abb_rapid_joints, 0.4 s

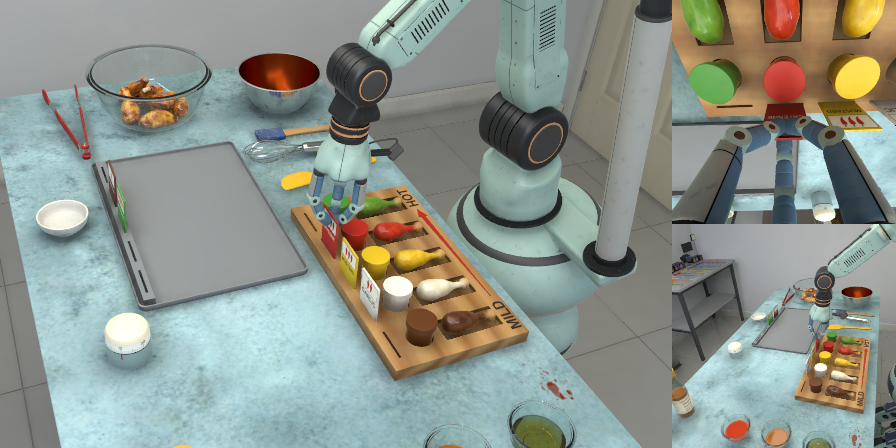R joints -8 -4 123 -2 46 -49, 352 45 89, 9 1 -100, 53 85 5, 0, tips 0 -5 147, 6 4 146, -9 6 147. Torso joints 216. Base. Camera 822 978 871, -36 -71 -61, -91 41 7
MoveAbsJ [-7.5,-4.3,123.3,-2.3,45.7,-49.0], vmax, fine, tool0;
g_MoveTo 0.0;
Set_thumb [0.0,-5.5,146.9];
Set_index [6.1,3.9,146.1];
Set_middle [-9.1,5.8,147.2];
Set_torso [215.5];
Set_base [0.0,0.0,0.0];

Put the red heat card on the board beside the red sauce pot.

MoveAbsJ [-7.6,-3.9,123.8,-2.3,44.8,-48.9], vmax, fine, tool0;
g_MoveTo 3.9;
Set_thumb [0.0,8.0,138.8];
Set_index [-9.0,-4.8,135.8];
Set_middle [8.2,-7.8,135.2];
Set_base [-0.1,0.0,0.0];
